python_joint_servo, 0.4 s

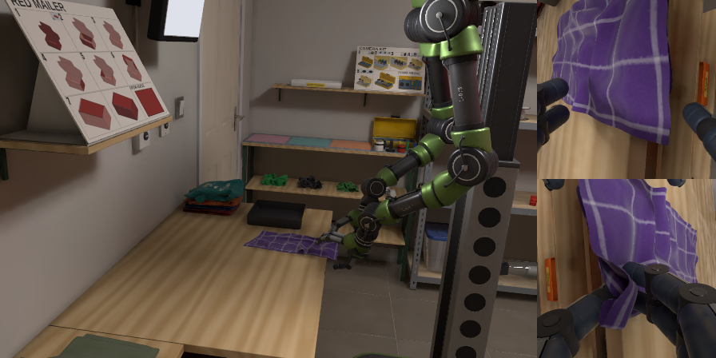R joints -27 -26 84 18 -41 -4, 330 -60 20, 74 43 -52, 57 1 82, 0, tips 0 -5 147, 12 5 148, -12 5 147. L joints -31 -23 80 18 -38 0, 339 45 9, 74 -43 -52, -58 -1 -82, 88, tips 0 53 146, 12 -52 147, -12 -52 147. Torso joints 798. Base. Camera 295 1584 678, 16 -95 -27, -98 -18 4
right.servo_j([-0.476, -0.450, 1.467, 0.310, -0.707, -0.071])
right.gripper.move(0.000)
right.move_thumb(0.000, -0.005, 0.147)
right.move_index(0.012, 0.005, 0.148)
right.move_middle(-0.012, 0.005, 0.147)
left.servo_j([-0.538, -0.399, 1.394, 0.306, -0.664, 0.002])
left.gripper.move(0.088)
left.move_thumb(0.000, 0.053, 0.146)
left.move_index(0.012, -0.052, 0.147)
left.move_middle(-0.012, -0.052, 0.147)
torso.move(0.798)
base.move(0.000, 0.000, 0.000)

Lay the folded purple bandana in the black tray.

right.move_thumb(0.000, 0.020, 0.131)
right.move_index(0.012, -0.015, 0.137)
right.move_middle(-0.012, -0.016, 0.137)
left.servo_j([-0.469, -0.366, 1.349, 0.430, -0.680, -0.206])
left.gripper.move(0.073)
left.move_thumb(0.000, 0.044, 0.146)
left.move_index(0.012, -0.045, 0.147)
left.move_middle(-0.012, -0.045, 0.147)
